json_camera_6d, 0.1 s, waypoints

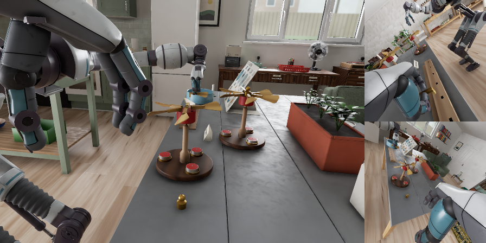R -118 4 281, -3 94 34, 79 -19 59, 80, tips 21 8 153, 34 108 155, 9 108 155. L 72 -151 1325, -2 96 28, 3 -28 96, 0, tips 25 -45 132, 28 -70 135, 9 -54 81. Base. Camera 406, 3 -94 -34
{"right": {"position": [-0.118, 0.004, 0.281], "rotation": [-0.614, -0.288, 0.735, 0.788, -0.185, 0.587], "gripper": 0.080, "thumb": [0.021, 0.008, 0.153], "index": [0.034, 0.108, 0.155], "middle": [0.009, 0.108, 0.155]}, "left": {"position": [0.072, -0.151, 1.325], "rotation": [-0.999, -0.031, 0.023, 0.031, -0.279, 0.960], "gripper": 0.000, "thumb": [0.025, -0.045, 0.132], "index": [0.028, -0.070, 0.135], "middle": [0.009, -0.054, 0.081]}, "base": [0.000, 0.000, 0.000]}

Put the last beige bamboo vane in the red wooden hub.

{"right": {"position": [-0.117, 0.004, 0.281], "rotation": [-0.616, -0.284, 0.735, 0.787, -0.182, 0.589], "gripper": 0.080, "thumb": [0.021, 0.007, 0.153], "index": [0.034, 0.109, 0.155], "middle": [0.009, 0.108, 0.155]}, "left": {"position": [0.070, -0.172, 1.233], "rotation": [-0.995, -0.037, 0.089, 0.096, -0.267, 0.959], "gripper": 0.000, "thumb": [0.025, -0.054, 0.129], "index": [0.029, -0.061, 0.131], "middle": [0.009, -0.055, 0.080]}, "base": [0.000, 0.000, 0.000]}
